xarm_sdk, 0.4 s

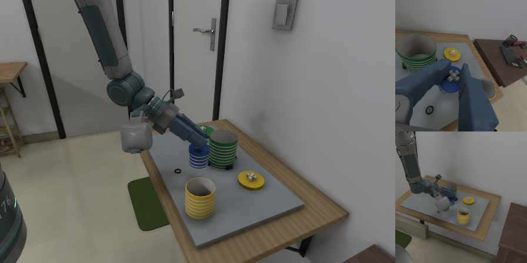R 634 2 152, 70 -47 -54, -49 -86 11, 23. Camera 404 -504 477, 35 81 -46, 93 -37 4
arm.set_servo_cartesian([634.3, 1.9, 151.6, 168.7, -56.6, -20.0])
arm.set_gripper_position(217)

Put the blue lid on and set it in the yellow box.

arm.set_servo_cartesian([608.0, -90.7, 194.7, 168.4, -56.7, -20.1])
arm.set_gripper_position(124)
